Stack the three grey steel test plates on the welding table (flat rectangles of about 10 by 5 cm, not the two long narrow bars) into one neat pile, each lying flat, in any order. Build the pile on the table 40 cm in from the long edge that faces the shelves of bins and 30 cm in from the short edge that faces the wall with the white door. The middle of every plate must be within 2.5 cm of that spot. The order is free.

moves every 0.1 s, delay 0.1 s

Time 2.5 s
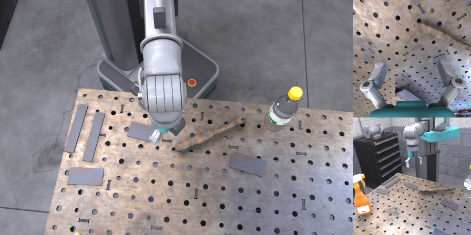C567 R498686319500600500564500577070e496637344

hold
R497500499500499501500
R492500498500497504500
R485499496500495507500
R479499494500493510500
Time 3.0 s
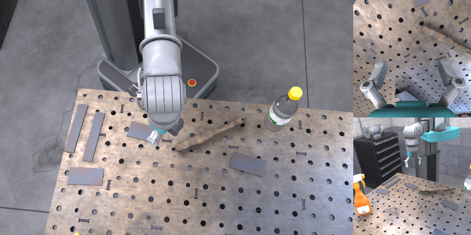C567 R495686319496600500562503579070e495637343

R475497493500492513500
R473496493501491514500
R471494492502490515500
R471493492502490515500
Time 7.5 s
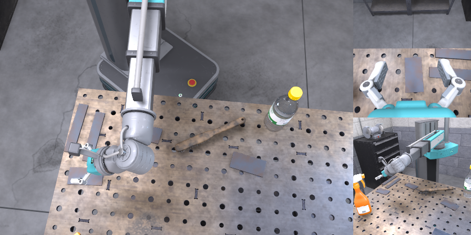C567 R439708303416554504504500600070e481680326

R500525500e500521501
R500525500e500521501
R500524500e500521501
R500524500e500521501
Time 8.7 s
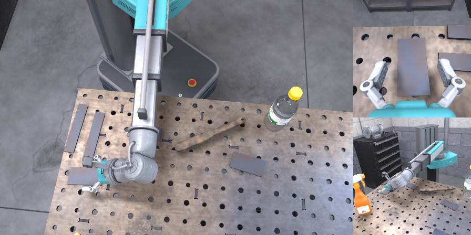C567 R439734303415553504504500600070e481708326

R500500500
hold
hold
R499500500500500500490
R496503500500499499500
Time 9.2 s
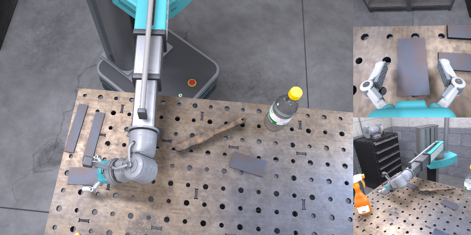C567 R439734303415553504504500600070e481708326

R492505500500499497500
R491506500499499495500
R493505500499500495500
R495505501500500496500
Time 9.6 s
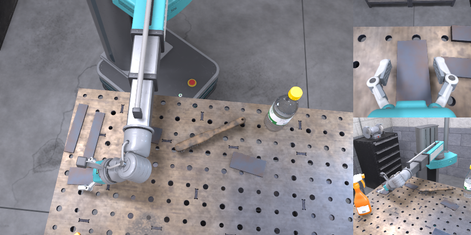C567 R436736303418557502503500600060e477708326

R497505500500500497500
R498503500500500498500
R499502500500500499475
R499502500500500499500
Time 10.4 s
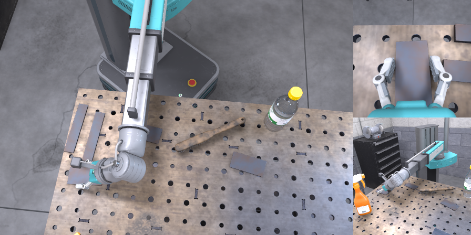C567 R435738303421561503503500600050e474708327

R502491500500497507500
R506487499500493509500
R511486499500489510500
R515488499499485508500
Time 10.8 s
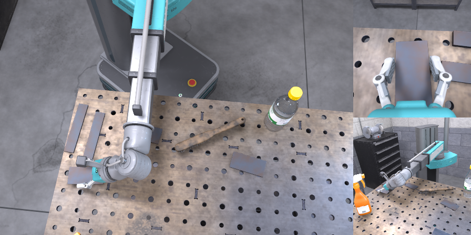C567 R436734303415553496496500600049e477708328

R517492498499483505500
R518496498499482503500
R519498498500481501500
R520498498500481501500
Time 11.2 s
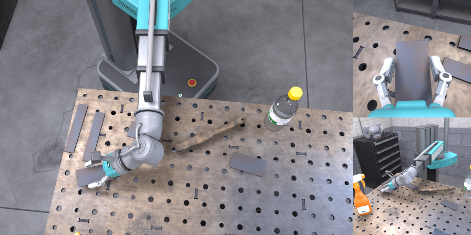C567 R445731302417547470466500594049e485708341

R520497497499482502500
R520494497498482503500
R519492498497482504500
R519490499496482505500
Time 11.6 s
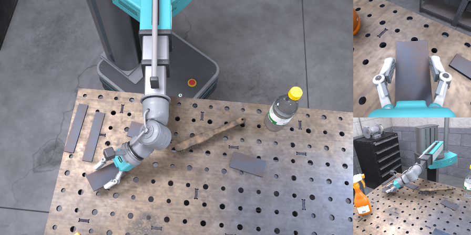C567 R453729301425543450444500583049e488708349

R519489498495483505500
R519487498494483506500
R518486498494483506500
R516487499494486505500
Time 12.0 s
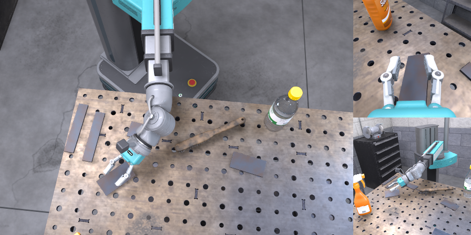C567 R462724300438533429425500566035e490708358

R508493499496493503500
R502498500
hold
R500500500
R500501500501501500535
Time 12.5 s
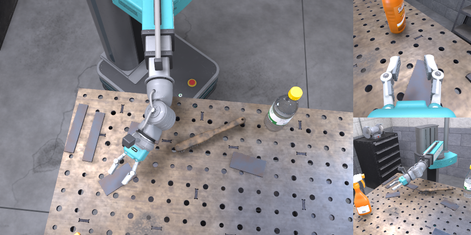C567 R465721300444527422419500558035e491708363

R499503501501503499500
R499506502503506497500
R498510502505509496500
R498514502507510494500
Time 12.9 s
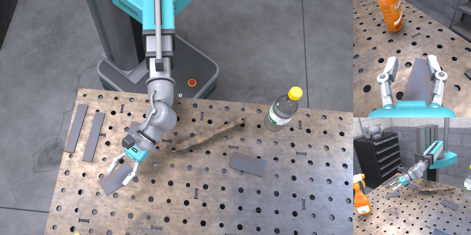C567 R465723300441530425422500562045e492708361

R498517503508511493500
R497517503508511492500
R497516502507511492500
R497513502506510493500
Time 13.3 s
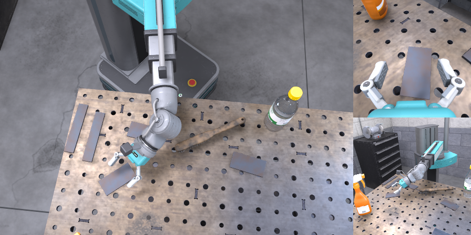C567 R464729301434544439433500574070e494708355

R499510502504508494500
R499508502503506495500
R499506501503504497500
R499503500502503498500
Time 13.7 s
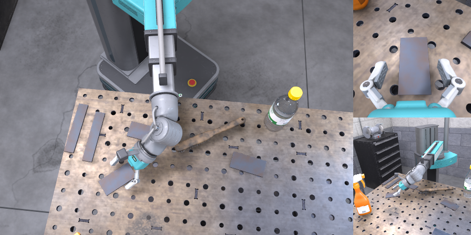C567 R463734302431554451442501582070e494708351

hold
hold
hold
R498502499501499499500
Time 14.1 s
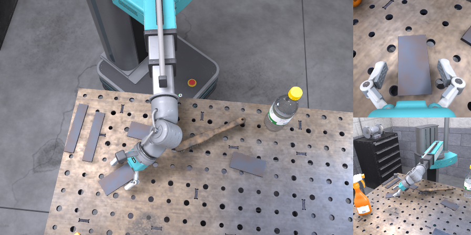C567 R463735302431556454445500583070e494708349

R497504499502499498500
R497505499502499497500
R499505499502499497490
R499504499501499497500
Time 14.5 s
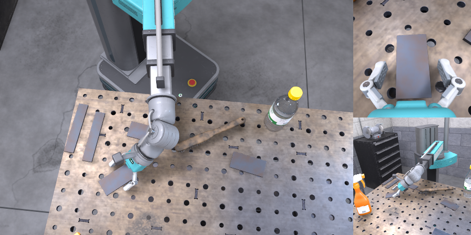C567 R461737302434559455443500582070e492708349

R500503500501500498465
R499501500
R499500499
hold
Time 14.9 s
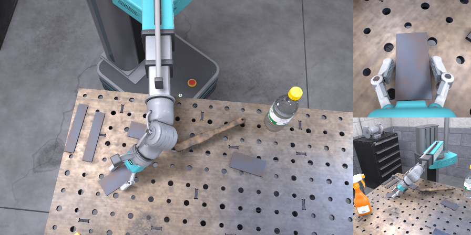C567 R461738301435561455443500582050e491708348

hold
R501496500498499503500
R502491500496497505500
R506487500494493507500
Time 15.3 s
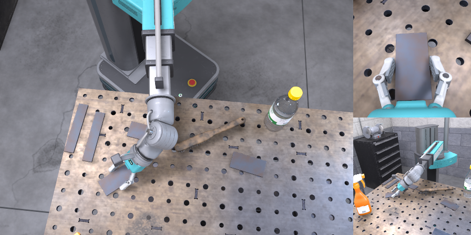C567 R461737301434559453442500582049e492708348

R509484500494490508500
R513484500493487508500
R514485499493485508500
R515485499493484507500
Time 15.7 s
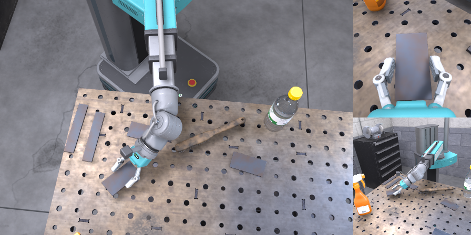C567 R466730301437546437429500571049e494708355

R515484498492484506500
R515483499492484506500
R515482499491484506500
R515481499490485505500
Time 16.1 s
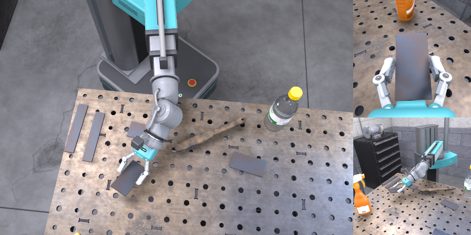C567 R473724300451532419414500551049e494708364

R514481499490486505500
R514480498489485504500
R515480498489485504500
R516481499490485503500
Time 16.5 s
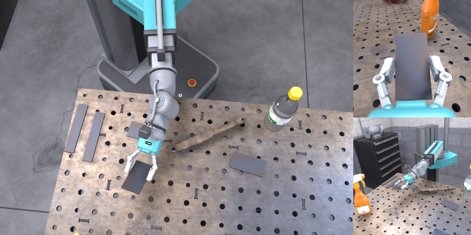C567 R479715300470515406405500531049e493708370

R516483498490484502500
R515487498493485501500
R514491498495487500500
R512493498496488500500
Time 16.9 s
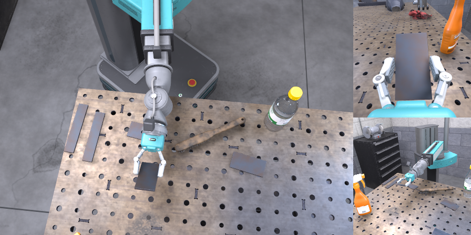C567 R486709299492502400400500508049e490708372

R509497499498490500500
R507501499500493500500
R506502499501494500500
R506501498502494500500
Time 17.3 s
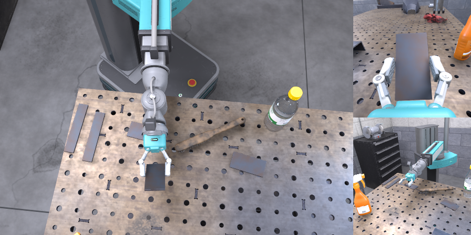C567 R491708298505500400400500495049e487708372

R506501499502494500500
R509504498503491501500
R513510497505487501500
R516515496508485502500
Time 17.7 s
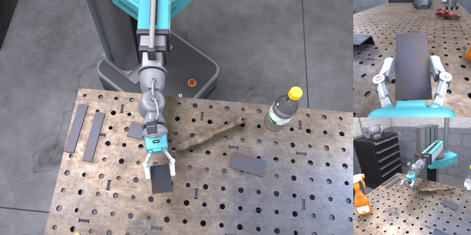C567 R494710297518505402402500482049e485708371

R516518497510485503500
R515520497511485504500
R514520497511486504500
R514520496511486505500
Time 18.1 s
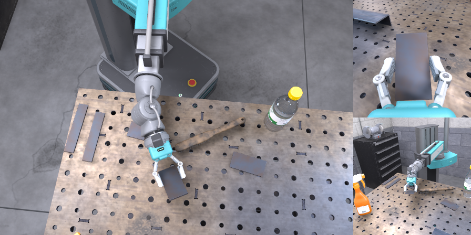C567 R501718296539521410408500460049e483708365

R514520496510485506500
R514519496510485506500
R514518497509486506500
R514516497508485507500
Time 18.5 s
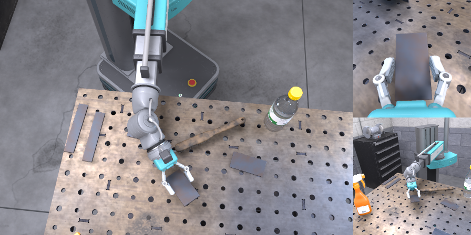C567 R508727294555538426420500441049e481708356

R514514497507485507500
R513512497506486506500
R511509498505488505500
R508506498504491503500
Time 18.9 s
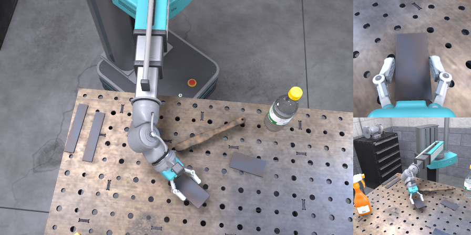C567 R514733293565551443434499424049e482708346

R506503499502493502500
R504502500501496502500
hold
hold
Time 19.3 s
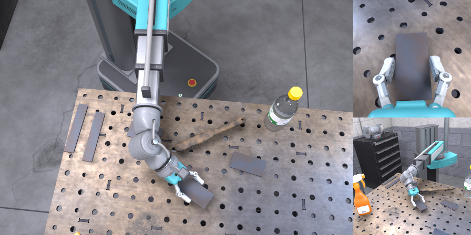C567 R516735293568554451441500419049e483708341

hold
R500501500501500501500
R500504500502500503500
R500505500502500503500
R500504500502500503500
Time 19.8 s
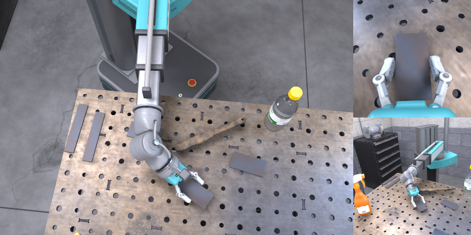C567 R516736293566557451441500419049e483708341

R500503500502500503500
R500502500502500502500
R500502500
R500502500
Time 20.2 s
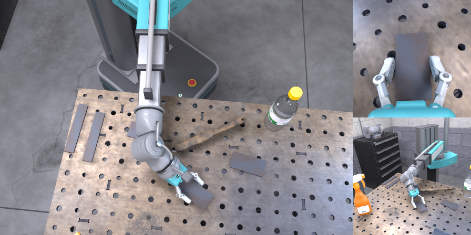C567 R516737292564561453441500419049e484708340

R500501501500500501500
hold
hold
hold
R500499500500500500520
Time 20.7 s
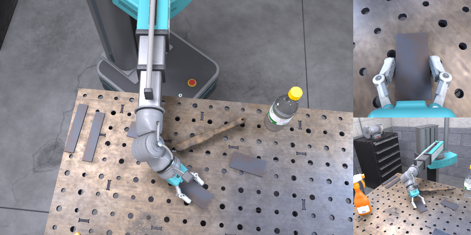C567 R516738293564561453441500419049e484708340

hold
hold
hold
hold
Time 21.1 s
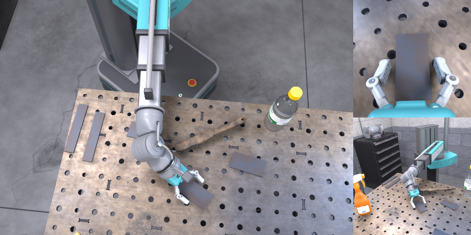C567 R516738293564561453441500419068e484708340

R500500500
R500498500500500499500
R500494500498500497500
R505489503496500494500
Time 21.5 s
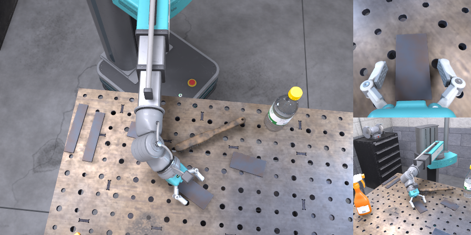C567 R516737293565560453441500419070e484708340

R513485508494498492500
R524486514494495492500
R535490520496493494500
R542495522498491497500
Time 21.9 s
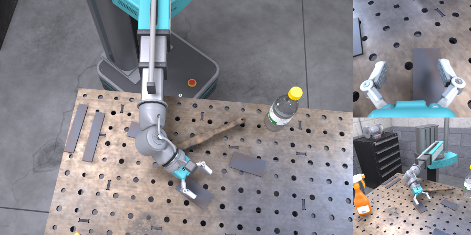C567 R524732297573549452445500416070e486708344

R544498523500489499500
R542501522501489501500
R539503521501490502500
R533505518501491503500
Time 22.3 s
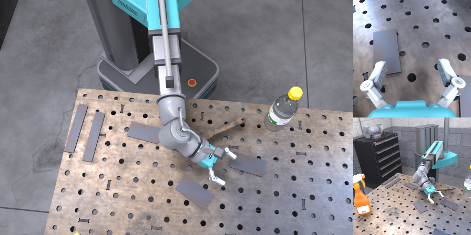C567 R543731307580548464459500409070e499708349

R527507514502492505500
R520508510502494505500
R512506506502496504500
R506504503501498503500
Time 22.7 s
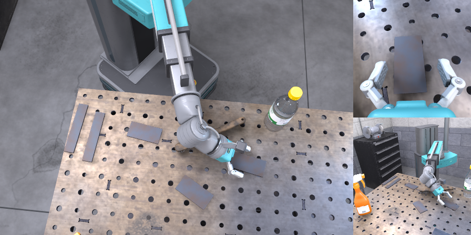C567 R554735313580554473468500405070e509708350

hold
hold
hold
R501502500501500502500
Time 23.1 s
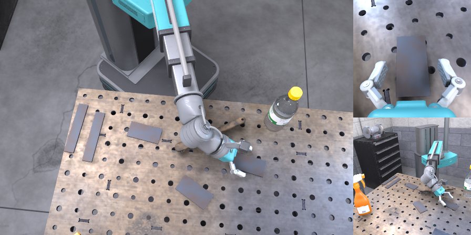C567 R555735313579556474470500405070e511708350

R503505500502499504490
R503506500502499504500
R501504500501500503465
R501502500500500502500
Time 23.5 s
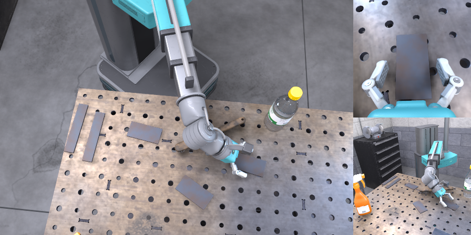C567 R556737313576560477470500405064e513708349

R501501500
hold
R500499500
R500496500499500497500
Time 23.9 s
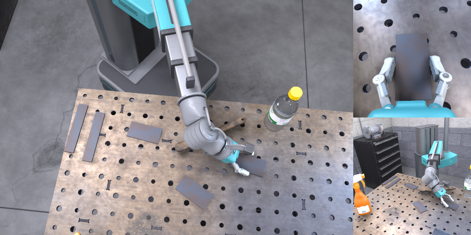C567 R556738313576561476470500405050e513708349

R498492499498501494500
R492487497497503491500
R484483494496505489500
R471484487496508491500
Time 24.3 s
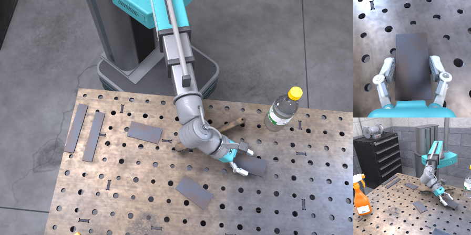C567 R554734312581552472467500405049e510708350

R461489481498510493500
R457494477499510496500
R456498476499510499500
R457501478500510501500
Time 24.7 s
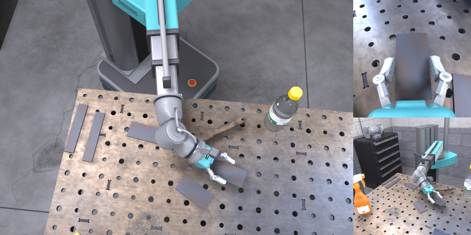C567 R536730304580544459454500411049e497708349

R461503480501509502500
R468505483502507503500
R474506486502505504500
R481506490502504504500
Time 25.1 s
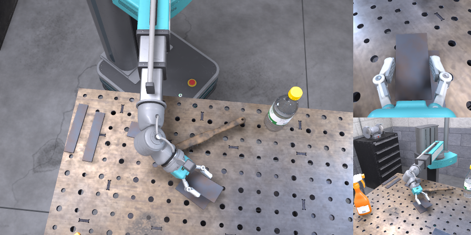C567 R520731295573547451444500417049e485708344

R488505494502503503500
R494503497
R498501499501500501500
hold
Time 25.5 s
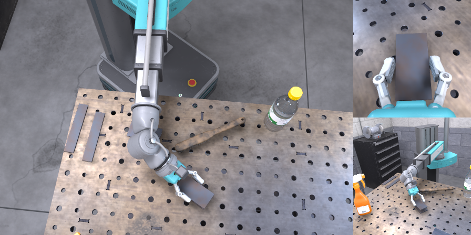C567 R516733293569551449441500419049e482708342

R500499500500500500500
R500499501
R500502501501500501500
R501504500502500503500
R501505499502500503500
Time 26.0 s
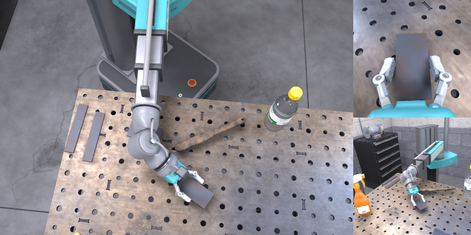C567 R516734293569552450441500419049e482708342

R500504500502500503500
R500504500502500503500
R500503500502500502500
R500502500
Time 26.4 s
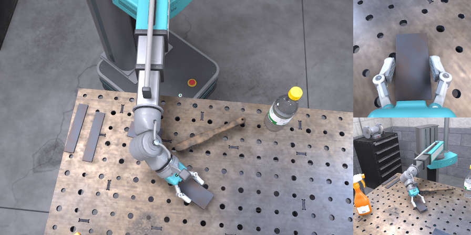C567 R516736292567557451441500419049e483708341

R500501500501500501500
hold
hold
R500500500500500500520
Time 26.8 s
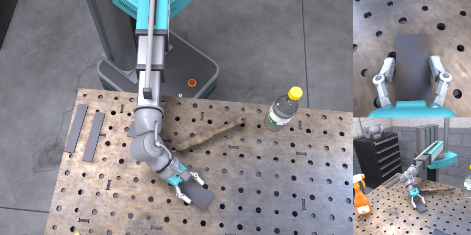C567 R516736292566558452441500419049e484708340

hold
hold
hold
hold
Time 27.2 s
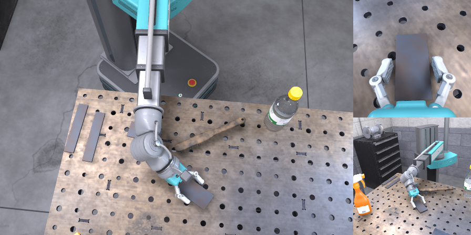C567 R516737292566558452441500419059e484708340

hold
R500499500
R499495501498500498500
R496490503496500495500
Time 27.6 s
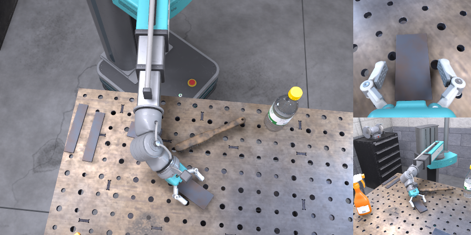C567 R516736292566558452441500419070e483708341

R486486509494499493500
R475484515494498492500
R464488521496495494500
R458494526498493497500
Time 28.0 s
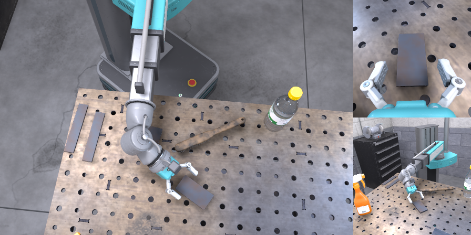C567 R508731297573546449443500418070e471708348

R458498531500493499500
R462499536500492500500
R468500542500490500500
R474501546501489501500
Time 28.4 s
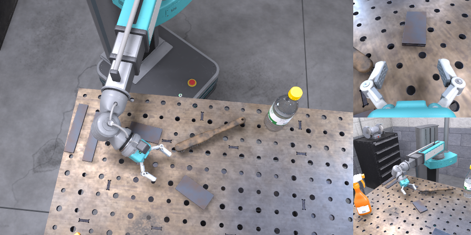C567 R490730312579544458453499412070e455708358

R479503547501490502500
R482506544502490504500
R484509536503491506500
R486512526503493507500
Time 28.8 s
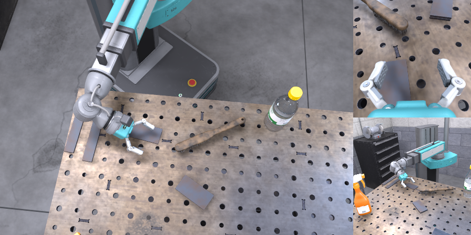C567 R482731330583546469466499406070e448708368

R491511517503494507500
R495508509502496505500
R498504503501498503500
R499502501
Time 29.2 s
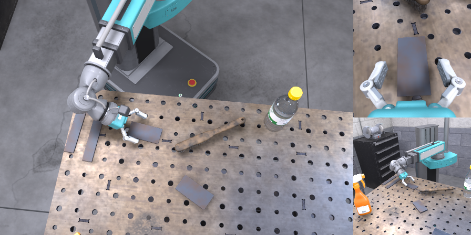C567 R477735338581555478474500404070e446708372

hold
R500500500
hold
R502502499500500502500
R504504498501500503500
